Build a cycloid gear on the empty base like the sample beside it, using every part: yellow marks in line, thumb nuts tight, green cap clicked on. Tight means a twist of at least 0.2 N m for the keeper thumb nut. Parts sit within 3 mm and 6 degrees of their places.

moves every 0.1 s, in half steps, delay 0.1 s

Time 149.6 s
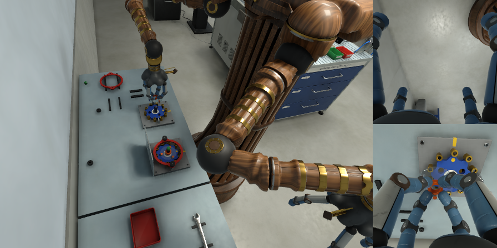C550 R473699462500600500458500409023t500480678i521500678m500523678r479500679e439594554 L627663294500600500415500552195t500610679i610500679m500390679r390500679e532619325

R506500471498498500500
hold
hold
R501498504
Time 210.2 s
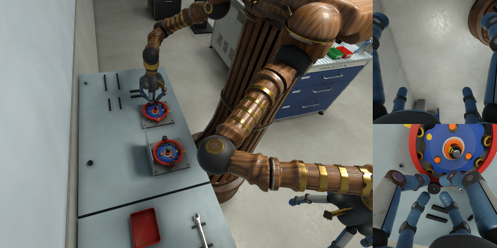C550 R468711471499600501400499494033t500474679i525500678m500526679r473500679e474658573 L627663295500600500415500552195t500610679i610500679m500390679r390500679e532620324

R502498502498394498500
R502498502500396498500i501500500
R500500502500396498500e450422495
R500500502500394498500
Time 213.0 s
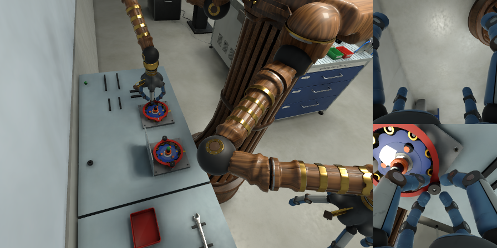C550 R468711471500600500492500600033t500474679i526500679m500526679r474500679e437567537 L627663295500600500415500552195t500610679i610500679m500390679r390500679e532620324

R502500502500508502500t500505500i495500500m500495500r506500500e499524522
R501500504500514502500t500505500i495500500r506500500e500528524
R500500502500526500500t500505500i495500500m500500499r501500500
R500500502500538500500t500501500i495500500r500500499
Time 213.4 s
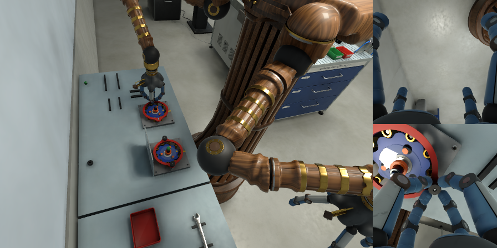C550 R468711471500600500500500600023t500480680i521500679m501522679r478500680e437571542 L627663295500600500415500552195t500610679i610500679m500390679r390500679e532620324

R500500502500556500500t500504497i496500497m499494497r507500496
R502500502500572500500t500508495i490500494m499487495r515499493
R502500502500588502500t500511494i485501491m499482492r520499490
R502500502500598502500t500511494i484501491m499483491
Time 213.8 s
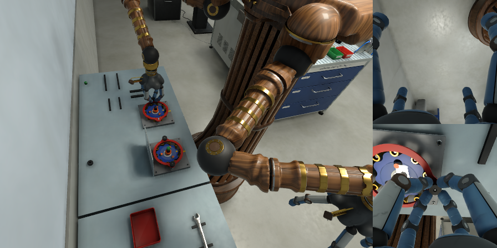C550 R468711471500600501546499589020t500481679i519499679m501521679r479501679e438578549 L627663294500600500415500552195t500610679i610500679m500390679r390500679e532620324

R502500502498602502500
R502500500500604500500
R502498500500604500500i485502491
R502498500500602502500m498484492
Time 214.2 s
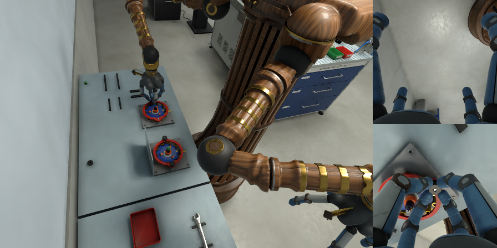C550 R468711471500600500595500530020t500481679i519499679m501521678r480500679e441592559 L627663295500600500415500552195t500610679i610500679m500390679r390500679e532620324

R502498500500602502500
R500498500500604500500
R500498500500604500500
R500498498500602502500
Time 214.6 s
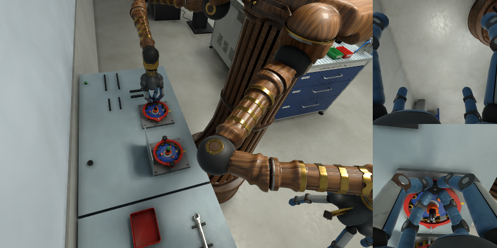C550 R468711472501600500588500453020t500482678i519499678m501521679r480501679e446606567 L627663295500600500415500552195t500610679i610500679m500390679r390500679e532620324

R500498498500602502500
R500498498500604502500
R500498498500604502500i483503490m497484491r517498491
R500498498500600502500
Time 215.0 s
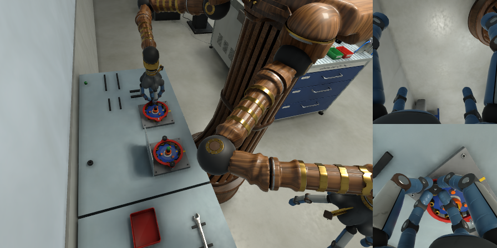C550 R468711472500600500528500404020t500481679i520499678m502520679r480500679e453622573 L627663295500600500415500552195t500610679i610500679m500390679r390500679e532620324

R500498498500594500500e524550503
R498498500500586500500e516532500
R498498500500588502500
R498498500500596502500i484503491m497485493
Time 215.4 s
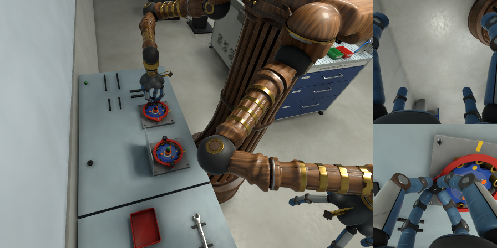C550 R468711471500600500459500409020t500481679i520499678m501520678r480499679e459634575 L627663295500600500415500552195t500610679i610500679m500390679r390500679e532620324

R498498500500602502500
R498498500500602502500e544572492
R498498500500602502500
R498498500500604502500
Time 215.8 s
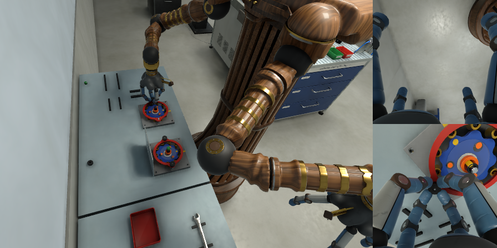C550 R468711471500600500407500463020t500480679i519499678m500519679r480499679e469650575 L627663295500600500415500552195t500610679i610500679m500390679r390500679e532620324

R500498500500604500500
R500498502500604500500e556574474
R500498502500602502500
R500498500502602502500
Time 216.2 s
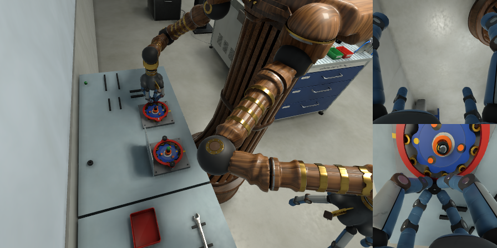C550 R468711471501600500409501541020t500480679i519500678m500519679r480498679e482667571 L627663295500600500415500552195t500610679i610500679m500390679r390500679e532620324

R500498500502580502500t500513493m500486492r518502490e545552466
R500498502500538502500
Ri485501492m500485492
R500498502
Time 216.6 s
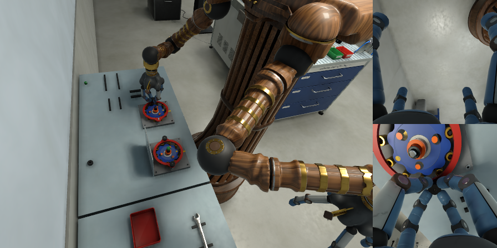C550 R468711471500600500437500578020t500481679i519500678m500520679r479499680e492678566 L627663294500600500415500552195t500610679i610500679m500390679r390500679e532620324

hold
Rt500506497i492501496m500492496r509500495
R500498502500496500500t500501500i500501500m500499500r501500500e481486505
R500498502500488500500t500499500i501500500m500501500r499500500e463468517
R500498502500480500500t500498500i502500500m500501500r499500500
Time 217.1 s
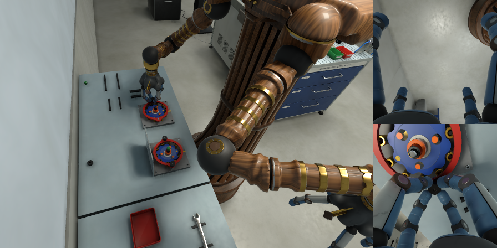C550 R468711471500600500435500576022t500480679i520500679m500521679r478499680e491677566 L627663294500600500415500552195t500610679i610500679m500390679r390500679e532620324

R502500502500464500500t500498499i502500499m500502499r498501499
R502500502500442500500t500498499i503500499m500503499r498501499
R502498502498422500500t500495499i505500500m500505500r495501499
R502498502498406500500t500496500m500504501r496501500
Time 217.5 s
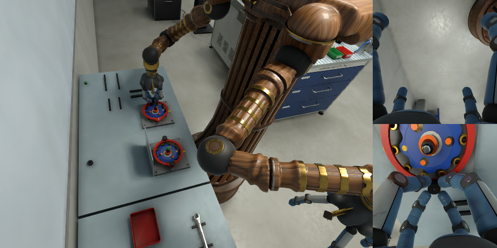C550 R468711471500600501413499550027t500477679i522500678m500523678r476499679e483669570 L627663295500600500415500552195t500610679i610500679m500390679r390500679e532620324

R502500502500396500500r498501500
R502500500500394498500
R500498502500396498500i501500501r501500500
R500498502498396498500e447418506
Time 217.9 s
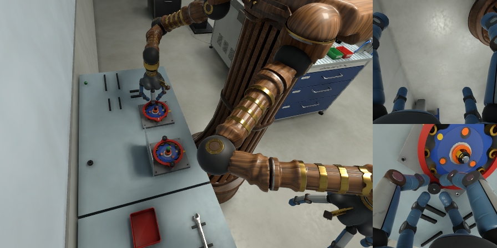C550 R468711471499600501403500474033t500473679i526500678m500526679r473500679e471654574 L627663295500600500415500552195t500610679i610500679m500390679r390500679e532620324

R502498502498394498500
R502498502500394500500t500501500
R502498502500394500500
R500498502500394498500
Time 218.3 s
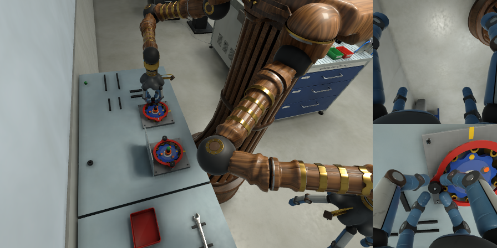C550 R468711471499600501452500412033t500474679i527500679m500526679r474500679e460636574 L627663295500600500415500552195t500610679i610500679m500390679r390500679e532620324

R502500502500396498500e460422484
R502500500498396498500
R502498500498394498500
R502498502500394500500
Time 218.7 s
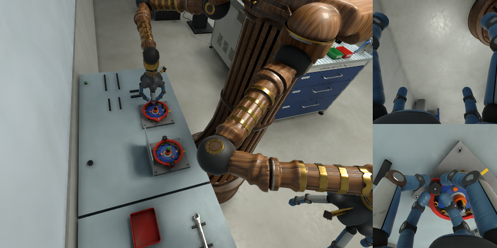C550 R468712471500600500531500405033t500474679i527500679m500526679r474500679e451619571 L627663295500600500415500552195t500610679i610500679m500390679r390500679e532620324

R502498502500396500500
R502498502500396500500
R500498502500394500500
R502498502500394498500e476428458
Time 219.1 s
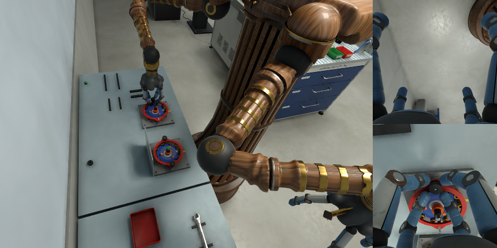C550 R468712471499600500590501457033t500474679i527500679m500526679r474500679e445604565 L627663295500600500415500552195t500610679i610500679m500390679r390500679e532620324

R502498502500396498500
R500498500500396500500
R502498502500394500500
R502498502500394500500
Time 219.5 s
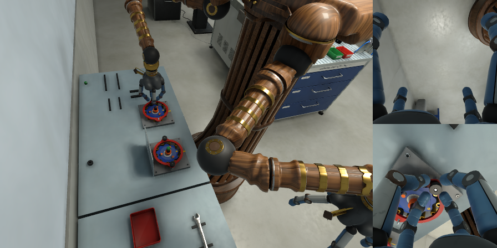C550 R468712471499600501589500545033t500474679i527500679m500526679r474500679e439586554 L627663295500600500415500552195t500610679i610500679m500390679r390500679e532620324

R502498502500396498500
R502498502500396498500
R500498502500394500500e492436442
R500498500500394500500
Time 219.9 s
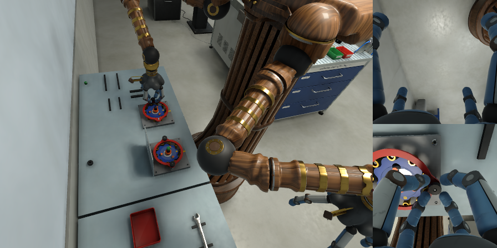C550 R468712471500600500539500592033t500474679i527500679m500526679r474500679e437576546 L627663295500600500415500552195t500610679i610500679m500390679r390500679e532620324

R502498500500420500500
R502500502500462498500
hold
hold
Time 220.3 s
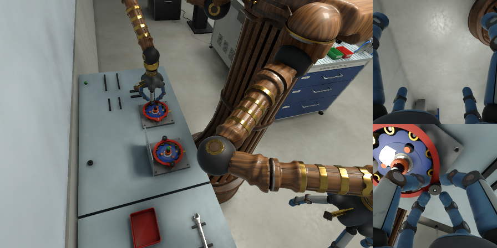C550 R468712471500600501492499600033t500474679i527500679m500526679r474500679e437567536 L627663294500600500415500552195t500610679i610500679m500390679r390500679e532620324

hold
Rt500505500i494500500m500494500r506500500e501512510
R502498500498504502500e501520520
R502498502498508502500t500505500i494500499m500494499r506500499e500522524
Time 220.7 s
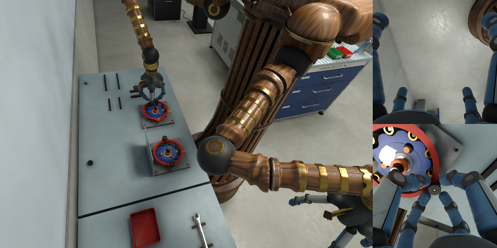C550 R468712471500600500493500600028t500477679i524500679m500524680r476500679e437568538 L627663294500600500415500552195t500610679i610500679m500390679r390500679e532620324

R501500504500514500500t500505500i494500499m500498499r502500499e500526524
R500500502500526500500t500503500i494500500r501500499
R500500502500538500500t500502499i497500499m500495498r505500498
R502500502500554500500t500506496i492501495m500488494r512500494
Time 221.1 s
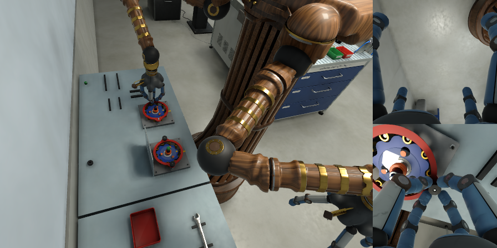C550 R468711471500600500512500599023t500480680i519499680m500522679r477500680e437574544 L627663294500600500415500552195t500610679i610500679m500390679r390500679e532620324

R502500502500572500500t500510494i487501491m500483491r518500491
R502500502500588500500t500511493i484501490m499482490r519499490
R502498502500598502500t500510494i485501491r518499491
R502498502500602502500
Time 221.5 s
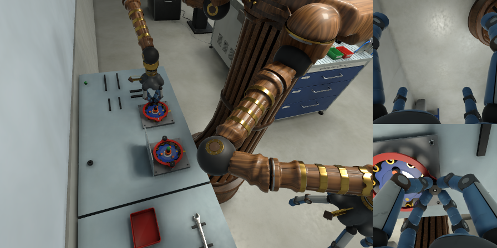C550 R468712471500600500562500578020t500481678i519500678m501521679r479500679e438581551 L627663295500600500415500552195t500610679i610500679m500390679r390500679e532620324

R502498500500604500500r517500491
R502498500500604500500i485501492
R502498500500602502500
R502498500500602502500
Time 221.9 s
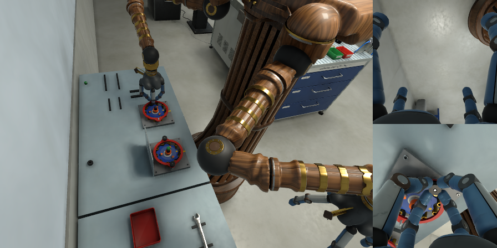C550 R468712472500600500599500511020t500481678i519500678m501521679r479500679e442595561 L627663295500600500415500552195t500610679i610500679m500390679r390500679e532620324

R502498500500604502500
R500498498500604500500
R500498498500602500500m498483491
R500498498500602502500
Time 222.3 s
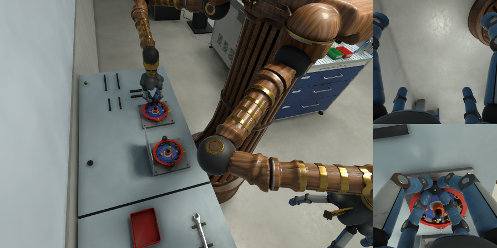C550 R468712472501600500577500436020t500481678i519500679m501521679r480500679e447610569 L627663295500600500415500552195t500610679i610500679m500390679r390500679e532620324

R500498498500602502500
R500498498500604502500
R500498500500602502500
R498498500500594502500i484502491m497484492e525550506
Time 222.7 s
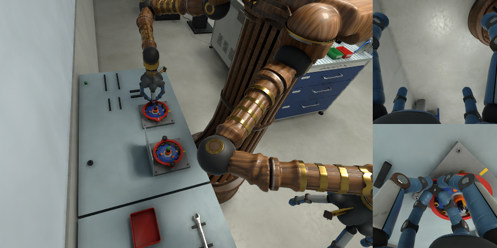C550 R469712471500600500509500400020t500481678i519499679m501520678r480500679e454626573 L627663295500600500415500552195t500610679i610500679m500390679r390500679e532620324

R498498500500586502500e516534500
R498498500500588502500
R498498500500596500500
R498498500500602500500
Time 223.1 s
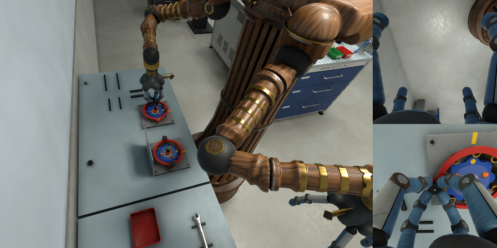C550 R469712471500600500443500418020t500480678i519499678m500520679r480499679e461638575 L627663295500600500415500552195t500610679i610500679m500390679r390500679e532620324

R498498500500602502500
R498498500500602502500e548570491
R500498500500604502500
R500498502502604502500
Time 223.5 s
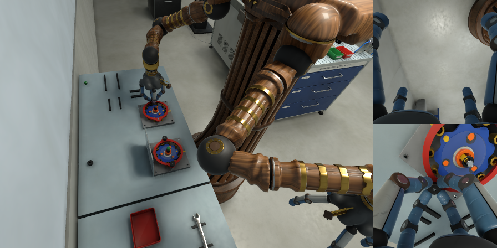C550 R468712471501600500402501482020t500480678i519499678m500519679r480499679e472654575 L627663295500600500415500552195t500610679i610500679m500390679r390500679e532620324

R500498502502602502500
R500498502500602502500e559572466
R500498502500604502500
R500498502500580502500i485500491m499486492r517502491e545552466
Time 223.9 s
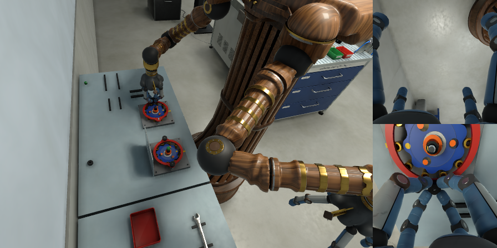C550 R468712471500600500418500558020t500480678i519500678m499520679r479499679e486671570 L627663294500600500415500552195t500610679i610500679m500390679r390500679e532620324

R500498502502538500500
hold
hold
R502496502500496502500t500508495i489500494m500489494r513502493e487486506
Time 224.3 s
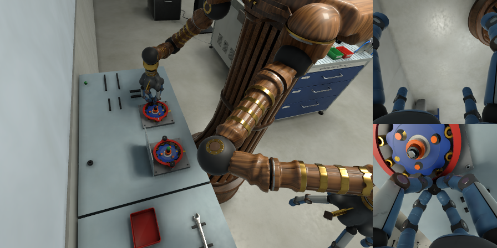C550 R468712471501600501437500578020t500480678i518499678m499520678r479499679e492679565 L627663294500600500415500552195t500610679i610500679m500390679r390500679e532620324

R502496502500492502500t500503499i496500498m500496498r505501498e476476513
R500498502498484500500t500499500i501500500m500501500r499500500e465466517
R500498502498472500500t500499500i501500500m500501500r499500500e474476512
R502498502500452500500t500498500i502500500m500502500r499501500
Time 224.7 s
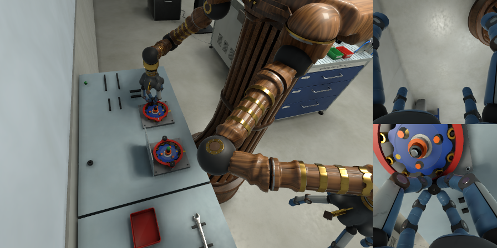C550 R468712471500600500431500572023t500478679i520499678m499521679r477498680e488674568 L627663295500600500415500552195t500610679i610500679m500390679r390500679e532620324

R502498502500432500500t500498500i502500500m500502500r498501500
R502500502500412500500t500496500i504500500m500504500r497501500
R502500500498398500500t500497499r497500499
R502498502498394498500t500499499e437416519
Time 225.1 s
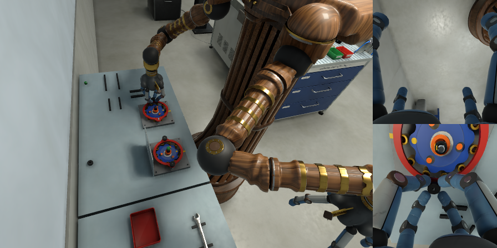C550 R468712471499600501403499524029t500475679i523500678m499524679r475499680e480665572 L627663295500600500415500552195t500610679i610500679m500390679r390500679e532620324

R502498502500392498500i502500500m501502500r499500499
R502498502500392498500t500500501r500501500
R502500502500392498500i502500501
R502498500498392498500e450416499
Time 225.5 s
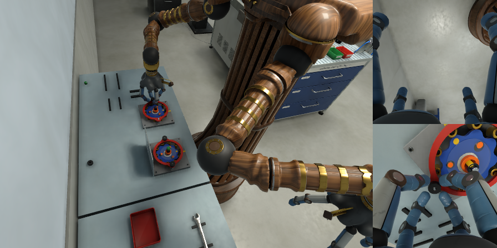C550 R468712471500600501417500445032t500474679i525500678m500526679r474499679e466647575 L627663295500600500415500552195t500610679i610500679m500390679r390500679e532620324

R502498500498392498500
R500498502498394500500
R502500502500394500500
R502498502500394500500
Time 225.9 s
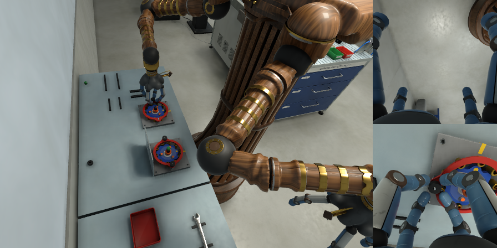C550 R468712471499600500484500401032t500474679i526500679m500526679r474500679e456629574 L627663295500600500415500552195t500610679i610500679m500390679r390500679e532620324

R502498502500396498500
R502498502500398498500e465424475
R502498502500398498500
R500498502500398500500
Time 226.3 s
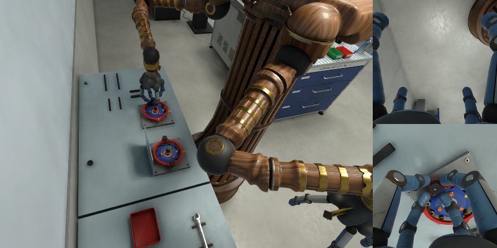C550 R468712471499600501560501420032t500474679i526500679m500526679r474500679e448613569 L627663295500600500415500552195t500610679i610500679m500390679r390500679e532620324

R500498500498398500500
R502498502500398498500
R502498502500398500500
R502500500500398500500
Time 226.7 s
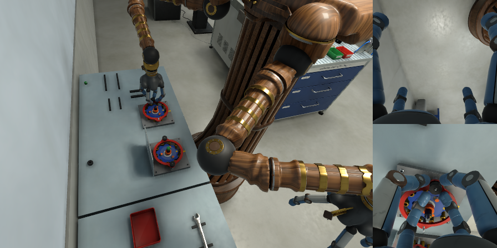C550 R468712471500600501599500486032t500474679i526500679m500526679r474500679e442598562 L627663295500600500415500552195t500610679i610500679m500390679r390500679e532620324

R502498502500398500500e483434453
R500498502500398498500
R502498502500398498500
R502498502500398500500
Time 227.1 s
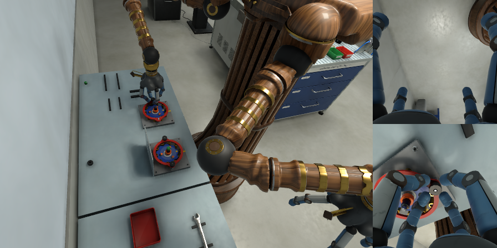C550 R468712471500600501580500560032t500474679i526500679m500526679r474500679e439584553 L627663295500600500415500552195t500610679i610500679m500390679r390500679e532620324

R502498502498398500500
R502500502500398498500
R502500502500396500500
R500498500500410500500
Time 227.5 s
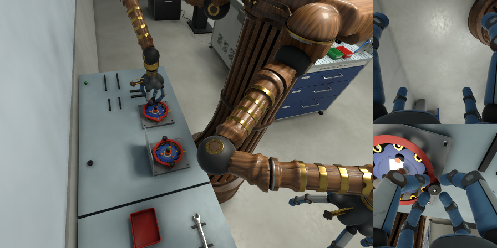C550 R468712471500600500514500599032t500474679i526500679m500526679r474500679e437572542 L627663295500600500415500552195t500610679i610500679m500390679r390500679e532620324

R500498502500452500500
hold
hold
hold
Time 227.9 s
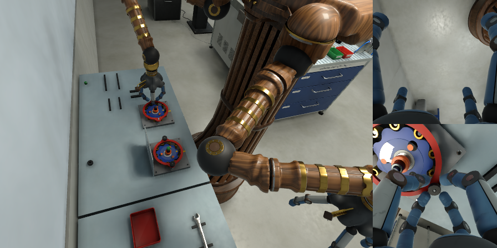C550 R468712471499600500482500598032t500474679i526500679m500526679r474500679e437566535 L627663294500600500415500552195t500610679i610500679m500390679r390500679e532620324

R502500502500500500500
Rt500502500i498500500m500498500r502500500
Rt500506500i494500500m500495500r505500500
R502498502500502500500r505500500e501514510
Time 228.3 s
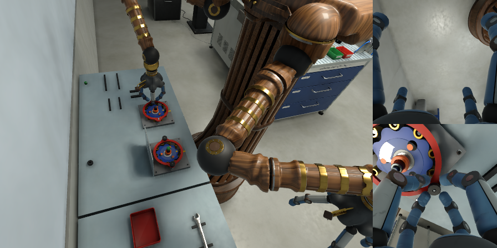C550 R468712471499600500482500598031t500475679i525500679m500525679r475500679e437566535 L627663295500600500415500552195t500610679i610500679m500390679r390500679e532620324

R502498502500506500500t500506500i494500500m500495500r505500500e499520520
R502500502500512500500i494500500m500495500r500500499e499526524
R500500502500524500500t500501499i494500499m500499499r500500499
R502500502500536500500t500504498i496501498m500496498r505500498
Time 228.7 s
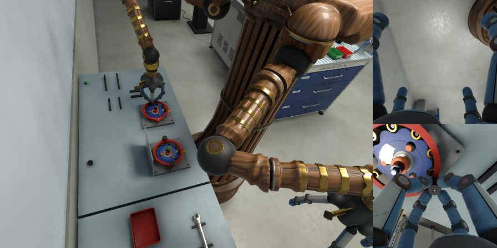C550 R468712471500600500489500599022t500480680i519499680m500522680r477500679e437569539 L627663295500600500415500552195t500610679i610500679m500390679r390500679e532620324

R502500502500552500500t500510495i489501493m500488494r514500494
R502500502498568500500t500516492i481501488m500480489r522499489
R502500502498584502500t500517490i477501486m499476486r524499486
R502500502500596502500t500516491i478500487r524499487
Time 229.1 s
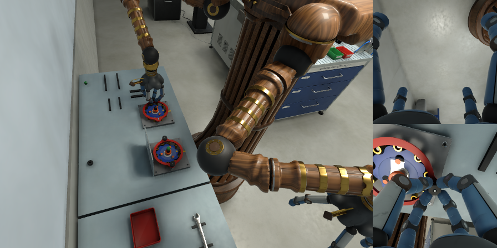C550 R468712471500600500533500594020t500482679i518500679m500521679r479501679e437576546 L627663294500600500415500552195t500610679i610500679m500390679r390500679e532620324

R502498502500600500500r523499487
R502498500500602500500
R502498500500602500500
R502498500500602502500
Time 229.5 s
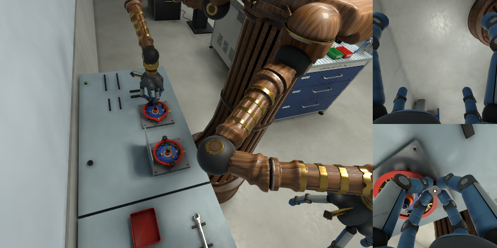C550 R468712472500600500590500544019t500482679i518500679m500521679r479501679e440589557 L627663295500600500415500552195t500610679i610500679m500390679r390500679e532620324

R502498498500602502500
R502498498500602500500
R502498498500602500500
R500498498500602502500
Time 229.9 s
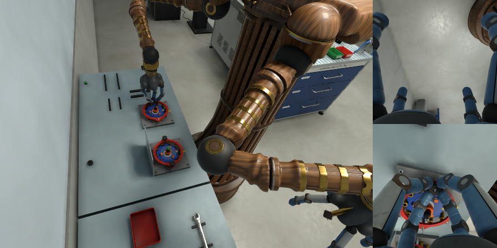C550 R468712472501600501591500459019t500482679i518500679m501521679r479501679e446607567 L627663295500600500415500552195t500610679i610500679m500390679r390500679e532620324

R500498498500602502500
R500498498500600502500
R500498498500600502500i477501486m497477487r521498488
R498498498500602502500
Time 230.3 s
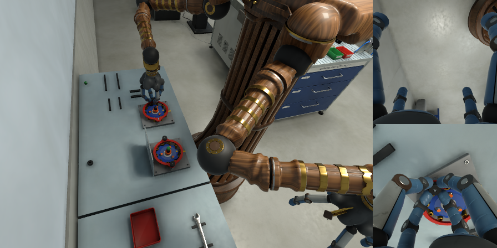C550 R469712472500600500545500411019t500482679i518499679m501521679r480501679e451619571 L627663295500600500415500552195t500610679i610500679m500390679r390500679e532620324

R498498498500596502500
R498498498500586502500e527556506
R498498498500586502500e518538501
R496498499500594502500
